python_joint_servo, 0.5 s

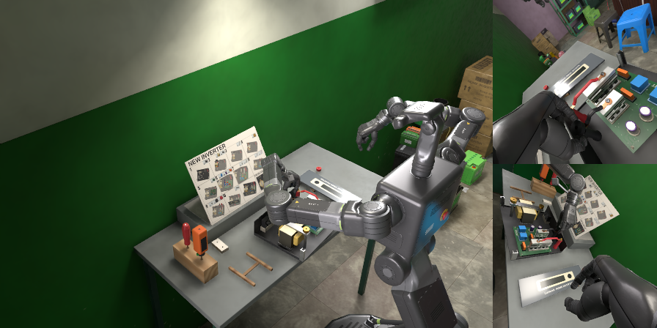R joints 130 85 -119 122 104 -60 -9, 369 -298 272, 0 0 -100, 71 71 0, 7, tips 15 31 124, 15 62 125, 6 43 74, -10 40 66, -21 39 60. L joints 76 20 -83 66 108 -66 -60, 517 17 111, 0 1 -100, 12 99 1, 16, tips 16 -26 124, 15 -69 125, 7 -45 63, -10 -42 56, -22 -42 51. Torso joints 365. Base. Camera -477 1252 1375, 59 -57 -57, -70 -71 -1
right.servo_j([2.261, 1.477, -2.074, 2.137, 1.811, -1.053, -0.153])
right.gripper.move(0.007)
right.move_thumb(0.015, 0.031, 0.124)
right.move_index(0.015, 0.062, 0.125)
right.move_middle(0.006, 0.043, 0.074)
right.move_ring(-0.010, 0.040, 0.066)
right.move_little(-0.021, 0.039, 0.060)
left.servo_j([1.323, 0.354, -1.441, 1.148, 1.882, -1.143, -1.042])
left.gripper.move(0.016)
left.move_thumb(0.016, -0.026, 0.124)
left.move_index(0.015, -0.069, 0.125)
left.move_middle(0.007, -0.045, 0.063)
left.move_ring(-0.010, -0.042, 0.056)
left.move_little(-0.022, -0.042, 0.051)
torso.move(0.365)
base.move(0.000, 0.000, 0.000)

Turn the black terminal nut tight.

right.servo_j([2.258, 1.477, -2.076, 2.134, 1.810, -1.051, -0.157])
right.move_index(0.015, 0.063, 0.125)
right.move_middle(0.006, 0.044, 0.074)
right.move_ring(-0.010, 0.041, 0.065)
left.servo_j([1.361, 0.497, -1.575, 1.554, 1.265, -0.829, 0.199])
left.gripper.move(0.017)
left.move_thumb(0.015, -0.024, 0.124)
left.move_middle(0.007, -0.044, 0.072)
left.move_ring(-0.010, -0.040, 0.065)
left.move_little(-0.021, -0.040, 0.057)
torso.move(0.366)
